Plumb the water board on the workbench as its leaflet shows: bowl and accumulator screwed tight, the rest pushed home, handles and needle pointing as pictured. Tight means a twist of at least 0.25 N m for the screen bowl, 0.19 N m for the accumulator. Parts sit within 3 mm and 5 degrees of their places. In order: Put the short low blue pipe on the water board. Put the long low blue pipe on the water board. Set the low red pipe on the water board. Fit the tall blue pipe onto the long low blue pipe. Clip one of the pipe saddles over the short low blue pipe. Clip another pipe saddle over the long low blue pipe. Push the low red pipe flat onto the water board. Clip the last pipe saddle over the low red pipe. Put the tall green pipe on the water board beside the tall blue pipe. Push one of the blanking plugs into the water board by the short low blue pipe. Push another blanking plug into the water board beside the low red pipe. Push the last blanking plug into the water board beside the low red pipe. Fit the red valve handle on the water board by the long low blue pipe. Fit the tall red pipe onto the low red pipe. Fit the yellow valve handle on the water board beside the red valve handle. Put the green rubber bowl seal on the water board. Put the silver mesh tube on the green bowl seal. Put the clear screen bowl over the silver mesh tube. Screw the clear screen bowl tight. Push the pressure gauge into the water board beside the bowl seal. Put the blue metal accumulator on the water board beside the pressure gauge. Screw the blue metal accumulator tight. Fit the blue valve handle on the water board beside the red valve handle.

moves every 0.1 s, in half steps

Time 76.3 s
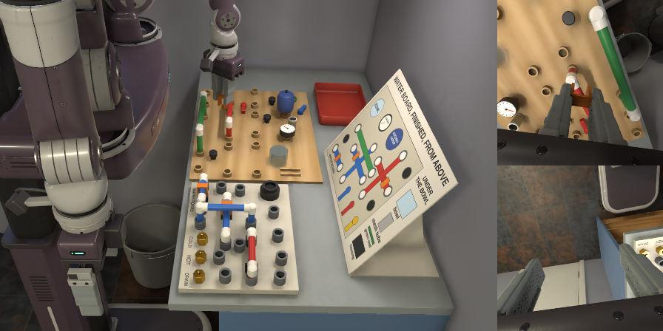C539 R457646363500600500498500600094e455520376 L496670526500600501418499557024e483545523

L519502368498476500500e519502402
L521502368498476500500e519502402
L521504370498478500500e511506400
L521502370500478500500e501506402
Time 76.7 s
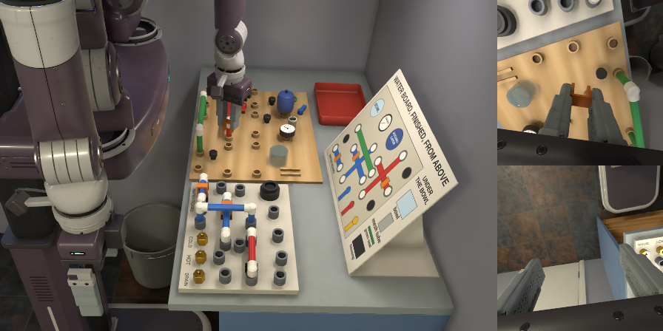C539 R457646363500600500498500600094e455520376 L500671498499600501410499544024e489545502

Re500500498 L521500370500476500500e489510408
L521500368498476498500
L519502366496480500500
L519502366496480500500
